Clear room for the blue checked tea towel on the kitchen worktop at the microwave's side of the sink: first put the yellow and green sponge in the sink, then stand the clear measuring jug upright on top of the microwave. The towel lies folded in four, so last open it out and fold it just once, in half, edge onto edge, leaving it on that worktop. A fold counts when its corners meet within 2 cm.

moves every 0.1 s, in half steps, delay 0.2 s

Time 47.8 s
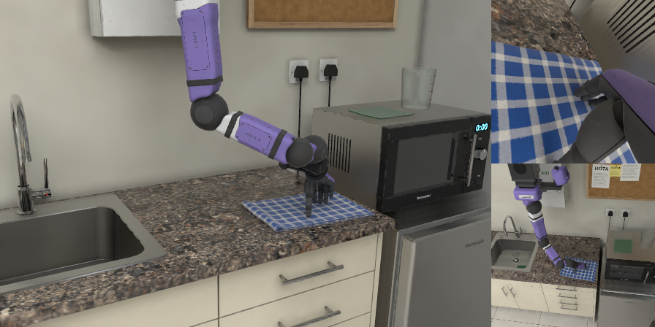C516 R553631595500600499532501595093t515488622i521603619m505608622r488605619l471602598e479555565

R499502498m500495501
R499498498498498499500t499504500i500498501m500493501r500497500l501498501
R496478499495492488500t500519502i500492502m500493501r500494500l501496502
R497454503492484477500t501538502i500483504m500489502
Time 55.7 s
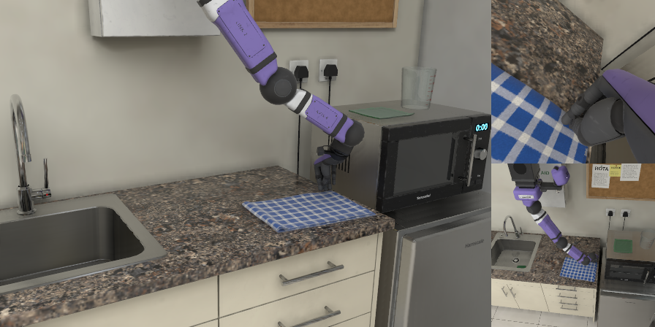C516 R564628629501600496465504594000t513556617i522549619m502551623r488547620l472550606e520541576

R489482486499522502500t502488505i500503501m502501500r500504500l500503501
Rt501488505
R500498500i501502501
Rt500495501i500498499m501498499
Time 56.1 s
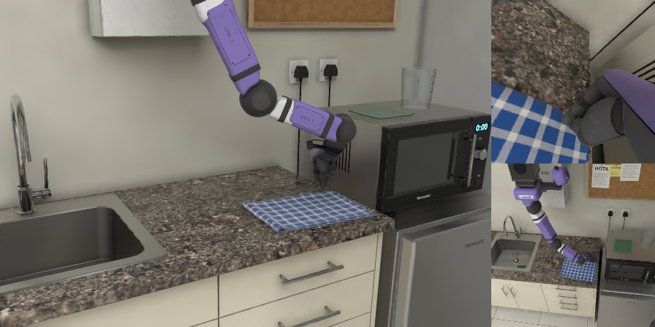C516 R561623625501600496483504598000t513555617i522550620m502551623r488548620l472551606e508548572

Rt499493502i501499500m501499500
Rt499492502
Rt499493502m500499500
Rt498494502
hold
Rt498494502i501501500
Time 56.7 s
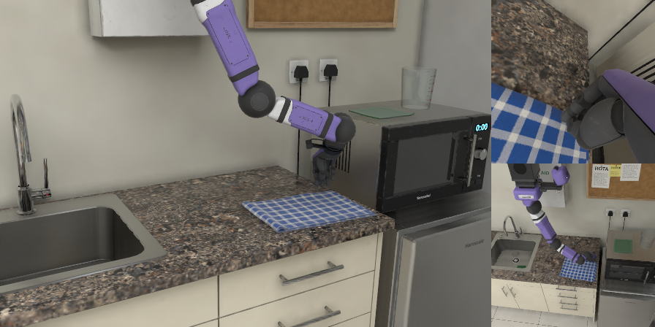C516 R561622625501600496484504599000t514551617i524552620m503551623r488551620l472553607e508548572

hold
Rt497494501
hold
Rt497493502i501502501m500502501r500501500l500502500
Rt496484504i502509503m499510502r499508501l499509501
Rt496469504i502523504m498523502r499518501l498520501
Rt496464503i502527503m500529501r500526500l500522500
Rt500475500i500520501m501520499
